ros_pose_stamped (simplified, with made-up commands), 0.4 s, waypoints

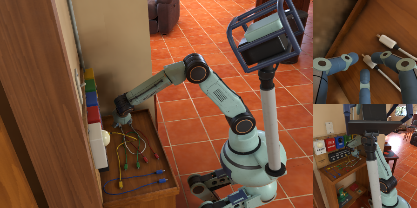R 549 -204 38, 9 -61 -79, -13 78 -62, 26, tips 0 -21 146, 18 10 147, -18 10 146. Base. Camera 589 1074 966, -15 -82 -55, -98 21 -5
pose: {position: {x: 0.5495, y: -0.2037, z: 0.0379}, orientation: {x: -0.077, y: 0.942, z: -0.326, w: 0.023}}
gripper: {position: 0.0255}
thumb: {thumb_x: 0.0000, thumb_y: -0.0209, thumb_z: 0.1464}
index: {index_x: 0.0179, index_y: 0.0101, index_z: 0.1466}
middle: {middle_x: -0.0182, middle_y: 0.0103, middle_z: 0.1465}
base: {forward: 0.0000, left: 0.0000, turn_left: 0.000}

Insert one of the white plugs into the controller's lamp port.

pose: {position: {x: 0.5541, y: -0.2017, z: 0.0229}, orientation: {x: -0.081, y: 0.942, z: -0.325, w: 0.020}}
index: {index_x: 0.0179, index_y: 0.0103, index_z: 0.1472}
middle: {middle_x: -0.0183, middle_y: 0.0103, middle_z: 0.1464}
base: {forward: 0.0003, left: 0.0000, turn_left: 0.000}
